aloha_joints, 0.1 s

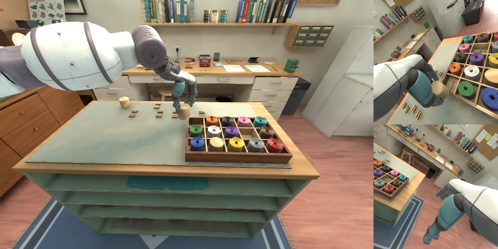R joints 36 81 48 116 88 -103 20, 511 -557 336, 0 0 -100, 100 0 0, 119, tips 21 -14 152, 30 130 154, 6 130 155. L joints 133 45 -88 109 78 -62 32, 761 48 147, 1 -2 -100, -80 60 -2, 44, tips 21 -20 153, 30 -85 155, 5 -84 155. Torso joints 288. Base. Head 4 38. Camera 262 6 431, 79 6 -61, 7 -100 0
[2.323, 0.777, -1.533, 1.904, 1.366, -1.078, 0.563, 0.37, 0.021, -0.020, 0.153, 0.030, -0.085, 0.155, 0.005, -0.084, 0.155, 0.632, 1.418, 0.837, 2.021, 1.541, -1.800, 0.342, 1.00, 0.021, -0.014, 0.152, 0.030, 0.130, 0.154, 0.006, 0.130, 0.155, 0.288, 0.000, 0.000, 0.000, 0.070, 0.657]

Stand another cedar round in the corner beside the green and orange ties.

[2.325, 0.700, -1.550, 1.880, 1.325, -1.070, 0.628, 0.25, 0.022, -0.031, 0.152, 0.030, -0.078, 0.154, 0.006, -0.081, 0.154, 0.634, 1.418, 0.839, 2.021, 1.544, -1.801, 0.344, 1.00, 0.021, -0.014, 0.152, 0.030, 0.130, 0.154, 0.006, 0.130, 0.155, 0.287, 0.000, 0.000, 0.000, 0.067, 0.657]
